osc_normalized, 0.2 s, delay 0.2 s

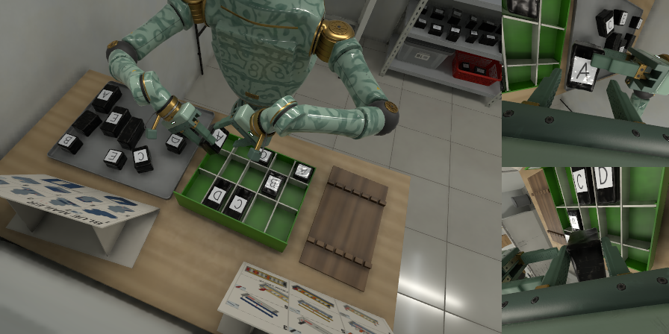R 542 -1 199, 0 71 -70, 0 -70 -71, 46. L 520 61 237, 0 -70 -72, 0 -72 70, 68. Base. Camera 937 265 880, -47 -15 -87, -37 93 4

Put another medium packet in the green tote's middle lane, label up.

[0.000, 0.000, 0.000, 0.000, 0.000, 0.000, 0.22, -0.011, -0.084, -0.091, 0.000, 0.000, 0.000, -0.23, 0.000, 0.000, 0.000]
